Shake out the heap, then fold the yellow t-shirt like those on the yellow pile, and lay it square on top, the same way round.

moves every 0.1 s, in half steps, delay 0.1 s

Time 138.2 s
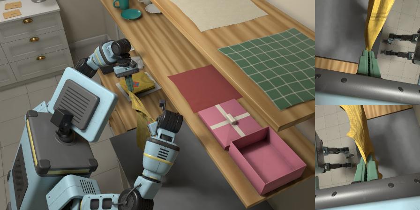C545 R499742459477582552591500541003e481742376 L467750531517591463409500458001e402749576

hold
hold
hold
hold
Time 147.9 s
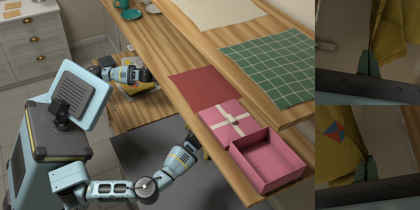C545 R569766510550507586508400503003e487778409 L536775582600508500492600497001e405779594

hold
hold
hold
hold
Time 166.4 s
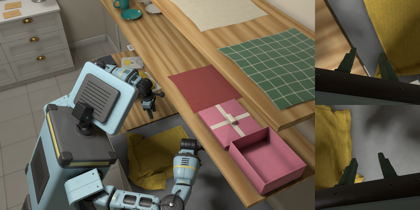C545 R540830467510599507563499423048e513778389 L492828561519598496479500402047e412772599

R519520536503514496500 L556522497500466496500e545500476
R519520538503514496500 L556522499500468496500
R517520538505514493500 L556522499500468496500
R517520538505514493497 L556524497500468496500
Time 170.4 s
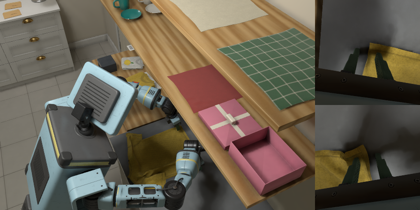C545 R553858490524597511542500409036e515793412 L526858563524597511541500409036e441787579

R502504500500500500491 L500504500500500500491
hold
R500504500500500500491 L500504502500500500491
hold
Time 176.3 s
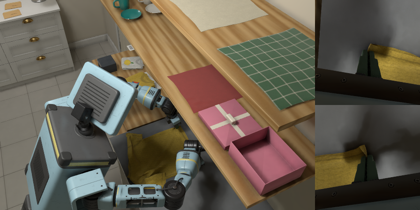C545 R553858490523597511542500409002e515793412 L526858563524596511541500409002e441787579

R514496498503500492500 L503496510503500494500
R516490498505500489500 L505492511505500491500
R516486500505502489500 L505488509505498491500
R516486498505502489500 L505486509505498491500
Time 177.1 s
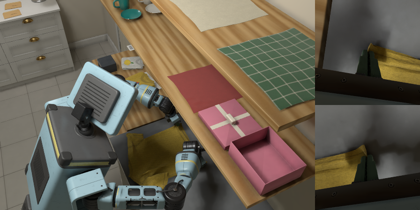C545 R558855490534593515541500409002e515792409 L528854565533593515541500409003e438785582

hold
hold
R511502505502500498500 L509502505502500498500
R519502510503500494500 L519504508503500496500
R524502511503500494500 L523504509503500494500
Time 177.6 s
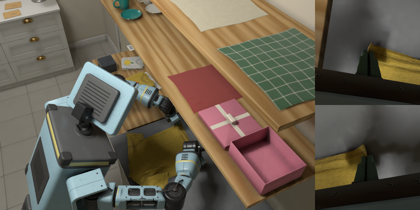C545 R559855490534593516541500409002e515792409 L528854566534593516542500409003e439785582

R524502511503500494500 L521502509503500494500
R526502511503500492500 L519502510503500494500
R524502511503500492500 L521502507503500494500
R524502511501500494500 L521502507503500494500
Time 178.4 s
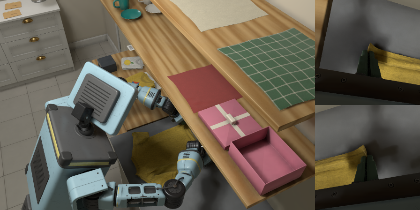C545 R568855495543588519542500409002e515794414 L537855569542589519541500409002e441788579

hold
hold
hold
R500500500 L498506498
L497510494
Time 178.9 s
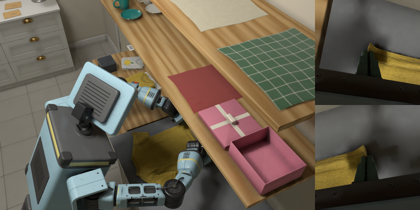C545 R568855495543588519542500409002e515794414 L537855569543588520541500409002e441788579

L497508494
L500504498
L500502500
hold
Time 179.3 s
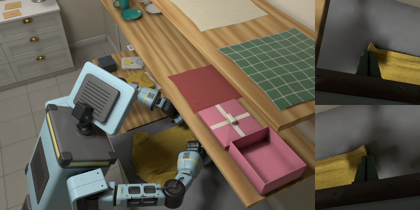C545 R568855495543588519542500409002e515794414 L536857568543588520541500409002e441789579

hold
L500500500500498500520
Le502492498
L500500500500500500500
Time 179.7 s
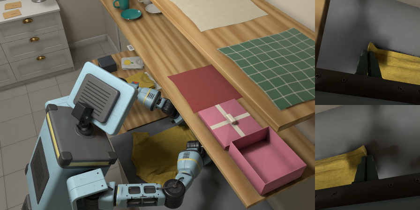C545 R568855495543588519542500409002e515794414 L536857568542588520542500409011e441789579

hold
hold
L500500500
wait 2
L494474497500500500503
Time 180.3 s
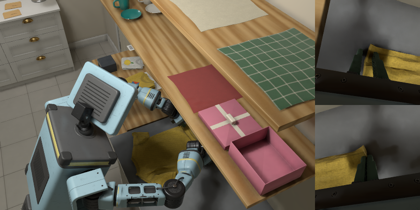C545 R568855495543588519542500409002e515794414 L536857568543588520542500409022e442788578

R500498500502500500500 L487448494500500500508
L483434494
R500498500 L482442488500504500500
R500500502504500503500 L486460469500516502500
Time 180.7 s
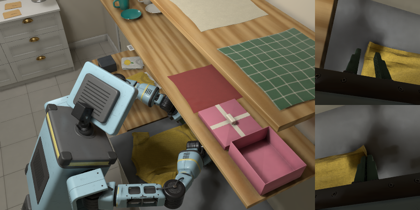C545 R568855495543588520542500409002e515794414 L534848567543588520542500409030e439783581

R500500502509498505500 L489482447500528504500e498480500
R502500498511496507500 L490492435503534506500
R502500498513496506500 L490492435503536506503
R500500500513496508500e500502482 L490492435501536506500
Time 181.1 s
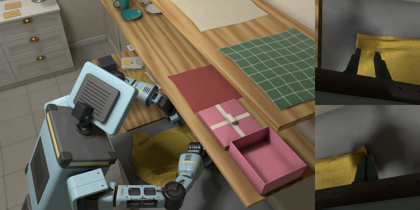C545 R568855495539588526543508410002e515795412 L531842555543589512522502402030e439779582

R500500500511496509500 L490494437500534504500
R502498500511496507500 L488494435502534504500
R500500500511498507500 L488494435503534506503
R500500500513498506500 L488492435503534506500
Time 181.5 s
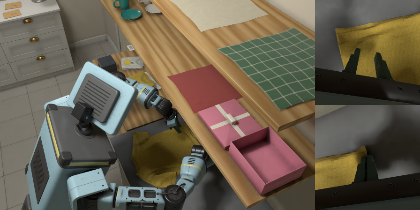C545 R568855495533588534545517412002e515796409 L529841543542591503499504400033e440778580

R500500500513496508500 L488492437501534506500e516494482
R500500500511496509500 L488492437501534506500e514492482
R500498502511496507500 L488492435502536504500e516494480
R500498500513496506500 L488492437502536504500e517496478
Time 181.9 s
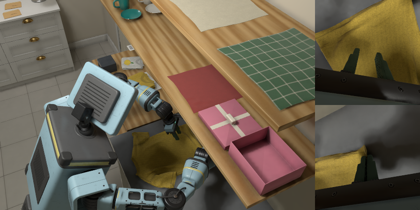C545 R568855495527586543545528415002e515798406 L527839527537593493471505405036e443777576

R500500500513496506500 L488492435501534506504
R502500498511496507500 L488492437501534506500
R500498500511496507500 L488492437503534506500
R500498500511498509500 L488492437502534504500
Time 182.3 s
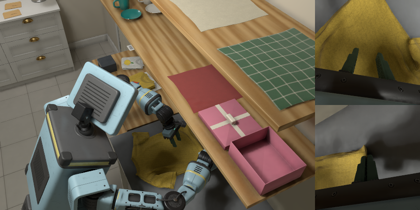C545 R568855495522584550546537419002e514800404 L525837515532594486449504414040e447777571

R500500500513498508500 L486492437500536504500
R500498500513496506500 L486494437501536506500e520496465
R500498500513496506500 L486492439503534506503
R502498498511496507500 L486492439503534506500
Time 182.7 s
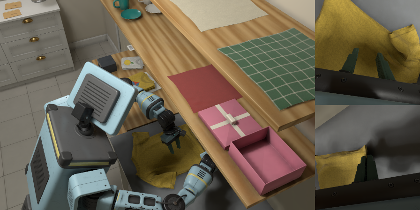C545 R568854495516580558545546424002e513803402 L522836502524595480428503430040e452777564

R502498498511496507500 L486492439500534504500
R500500500511496507500 L486494437500534504500
R500498500511498507500 L488494439502534504500
R500498500509498505500 L493508444500530502500
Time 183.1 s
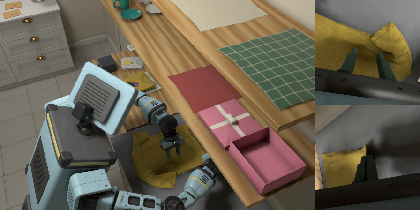C545 R568854495509575566545556430002e513806401 L519834486513596476411501454043e456778555

L500522450498526500500
R500500500500500500500 L503528455496526500500
L503528455496526499500e511520462
R500500500 L502528453496524499500e509518461
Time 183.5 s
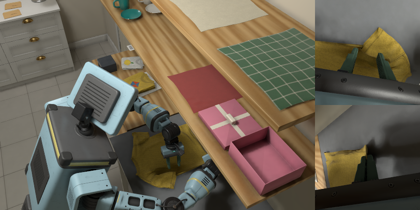C545 R568854495508573568544558432002e512807401 L519837477508596474404500471043e460782546

L504530453496524499500e509522457
L505530455496526499500
L503528457498524498500
L501516472498514498500
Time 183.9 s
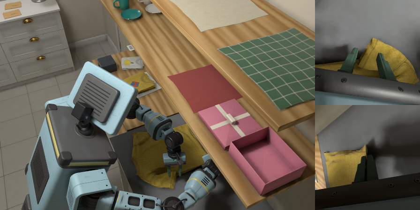C545 R568854495508574567544558432002e512807401 L520845466503595470400500492043e462786537

hold
L500498502500500500500
hold
hold
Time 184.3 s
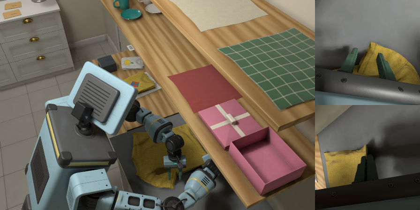C545 R568854495508574567544558432002e512807401 L520846464502595469400500496043e462788533

L500512498506506499500
L500524496512512501500
L499524494510512501500
L500512498506506499500
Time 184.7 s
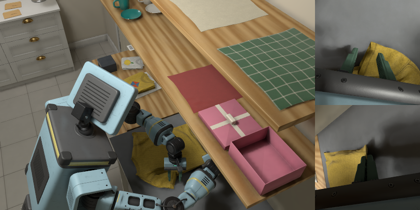C545 R568854495508574567544558432002e512807401 L520849463500597474400500501043e463789530

L500504502
hold
hold
hold
hold
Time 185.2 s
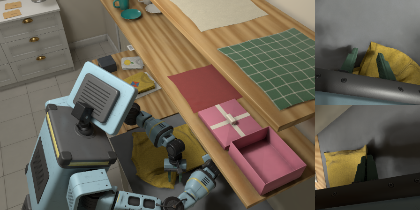C545 R568854495508574567544558432002e512807401 L520850463500597476400500503043e463789528

Le498518502
Le498532500
Le496532500
Le496530497
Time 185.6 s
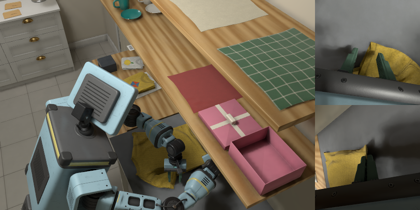C545 R568854495508574567544558432002e512807401 L520850463500597475400500503043e463793528

L500504500500502500500
L500508500
L500510500502502500500
L500510498502502500500
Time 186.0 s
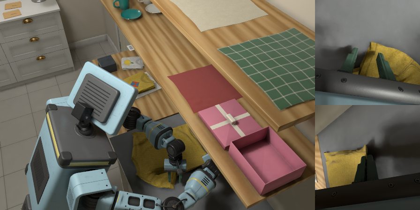C545 R568854495508574567544558432002e512807401 L519851463499597476400500504043e462797528

L500510498502504500500
L500510500502504500500
L500510500
L500506500502500500500
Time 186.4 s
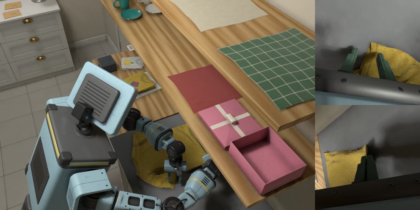C545 R568854495508574567544558432002e512807401 L519853463499597477400500506043e462798526

hold
L500500500
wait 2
L500500500500500500492
hold
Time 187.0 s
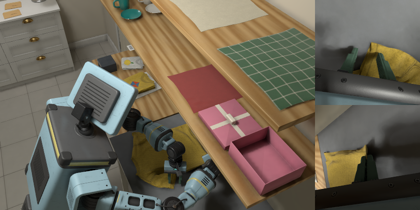C545 R568854495508574567544558432002e512807401 L519853463499598478400500506043e462798526

hold
L500502500e498512498
L500502500500500500491
hold
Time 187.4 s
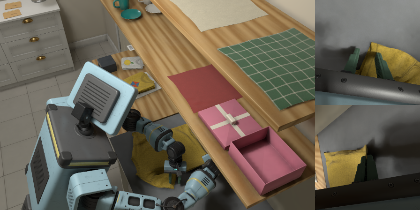C545 R568854495508574567544558432002e512807401 L519854463499598478400500506029e462799526

L500500500
L500504498
L500504500500500500492
L500502500
L500502500
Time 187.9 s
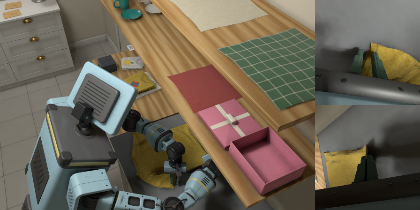C545 R568854495508574567544558432002e512807401 L519854462499598478400500506018e462800525

L500504498
L500504498500500500482
hold
hold
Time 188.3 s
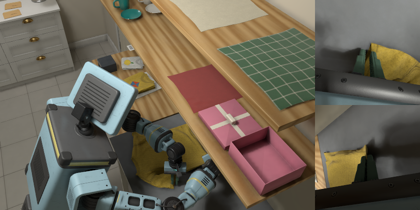C545 R568854495508574567544558432002e512807401 L519855462499598478400500506004e462800525

L500502500
L500504500
L500504500
L500504498
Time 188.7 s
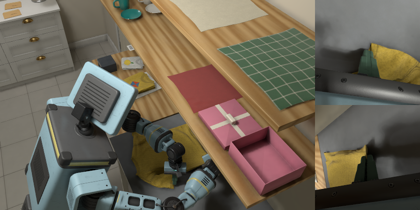C545 R568854495508574567544558432002e512807401 L519855462499598478400500506000e461800525

hold
hold
hold
L497492494499510492500
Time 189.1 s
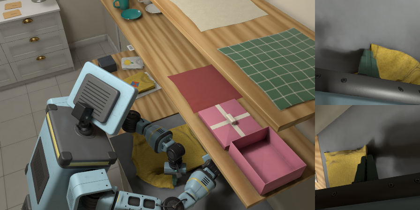C545 R568854495508574567544558432002e512807401 L519856462499598478400500506000e461800525

L492486487498518484500
L492482483499520478500
L490484483500520480500
L486492482498522484500
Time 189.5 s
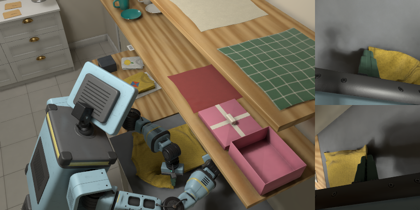C545 R568854495508573567544558432002e512807401 L518853460506597477402510517000e461800528

L479500480499524490500
L475504479499524492500
L475504477499524492500
L475504477499524492500
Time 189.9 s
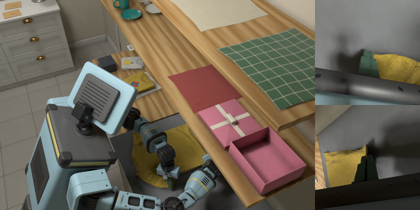C545 R568854495508574567544558432002e512807401 L513853455511596475408520535000e461801531

L475504477501524492500
L475504479501524492500
L477504481499524492500
L484504488
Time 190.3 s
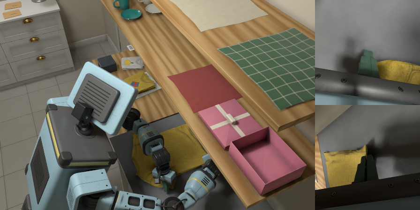C545 R568854495508574567544558432002e512807401 L508853450512595473418525551000e461802531

L496502497500504500500
L500500500
hold
L500498500500500500510
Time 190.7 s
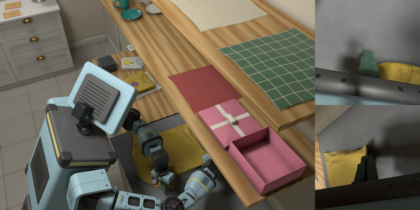C545 R568854495508574567544558432002e512807401 L507854449512595472420526554000e461803531

L507490507498492502500
L514482516497482504514
L517480520497478506500
L517480520497478506510
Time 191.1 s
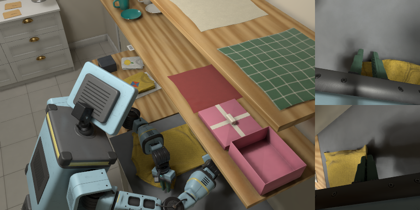C545 R568854495508573567544558432002e512807401 L508852450512595472416525549020e461802532

L516478518499478506500
L517480520499478506504e503484508
L516492518495478511500e501492508
L516504518494476513503
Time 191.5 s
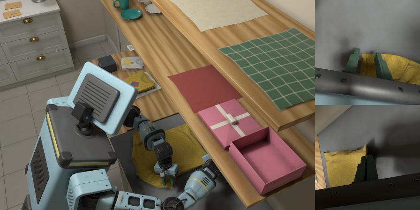C545 R568854495508574567544558432002e512807401 L512847455512595472408521532034e461800533

L516510516494476515500
L516510518496476517504
L516510518494476517500
L516510516494476515504
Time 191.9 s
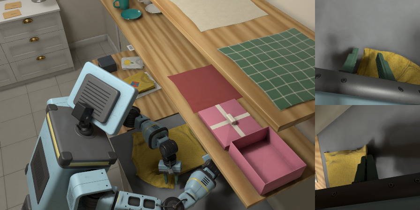C545 R568854495508574567544558432002e512807401 L516849459507595469402511514041e461801534

L516510518494476515500
L516508514496478515500
L511506509497486510500
hold
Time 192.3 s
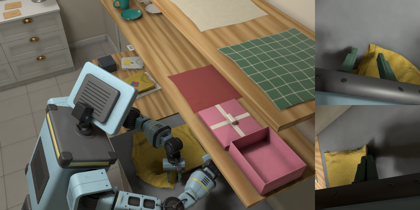C545 R568854495508574567544558432002e512807401 L519851462502594466400502498045e460803533

L500500500
hold
hold
L500504500
L500508500
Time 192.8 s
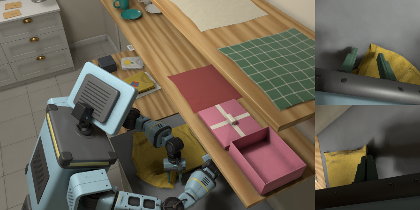C545 R568854495508574567544558432002e512807401 L519851463501594466400500496045e460803532

L500510502
L500510502
L500510500
L500510500
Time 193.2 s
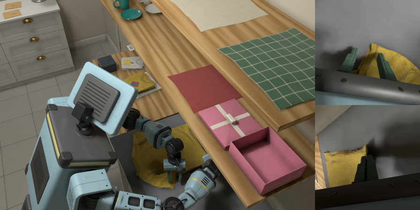C545 R568854495508574567544558432002e512807401 L519853463501594466400500496045e460804532

L500508500
L500508500
L500510500
L500512500
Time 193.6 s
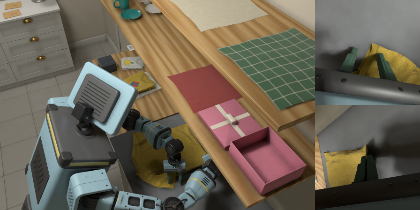C545 R568854495508574567544558432002e512807401 L519855463501594466400500496045e460805532

L500512500
L500510500
L500510500
L500510500
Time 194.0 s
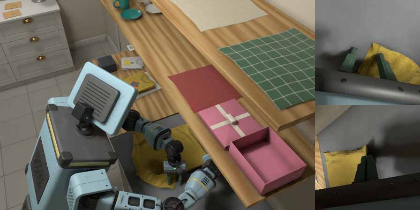C545 R568854495508574567544558432002e512807401 L519858463501594466400500496045e460806532

L500512500
L500500500
hold
hold
